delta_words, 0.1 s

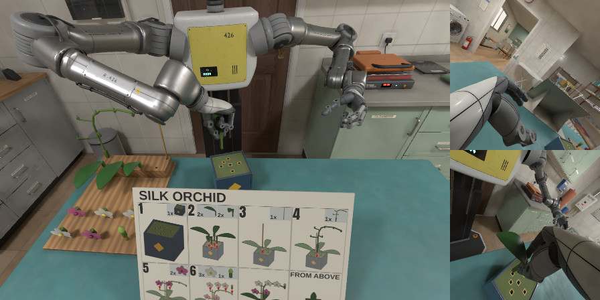R -34 399 570, 4 100 -3, 83 -2 56, 0, tips 17 41 134, 17 63 135, 7 48 68, -11 46 61. L 340 392 633, -87 26 -42, -43 0 90, 61, tips 12 -12 134, 25 -90 135, 6 -89 135, -11 -44 71. Base. Camera 593, -3 63 78, 100 5 0

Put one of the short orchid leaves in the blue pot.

R right 9 down 4 near 2 cw 10 open 1t506522491i504478491m500500500r500500500 L right 0 open 1t500500500i500500500m500500500r500500500 B500500500
